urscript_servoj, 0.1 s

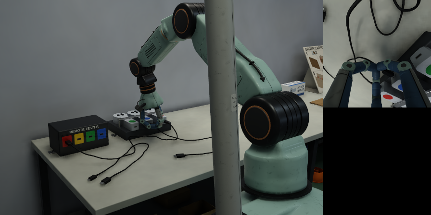R joints 2 41 77 -12 60 8, 551 -65 50, -11 -18 -98, 99 -6 -10, 0, tips 0 -6 133, 7 1 134, -6 1 133. Torso joints 258. Base. Camera -528 681 525, 78 -56 -29, -58 -82 1
servoj([0.0308, 0.7234, 1.3411, -0.2137, 1.0444, 0.1341])
rq_move(255)
set_thumb([0.000, -0.006, 0.133])
set_index([0.007, 0.001, 0.134])
set_middle([-0.006, 0.001, 0.133])
set_torso([0.258])
set_base([0.000, 0.000, 0.0000])

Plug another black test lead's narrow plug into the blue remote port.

servoj([0.0303, 0.7350, 1.3143, -0.2124, 1.0551, 0.1303])
rq_move(198)
set_thumb([0.000, 0.017, 0.109])
set_index([-0.024, -0.014, 0.095])
set_middle([0.024, -0.014, 0.095])
set_base([0.000, 0.000, 0.0001])
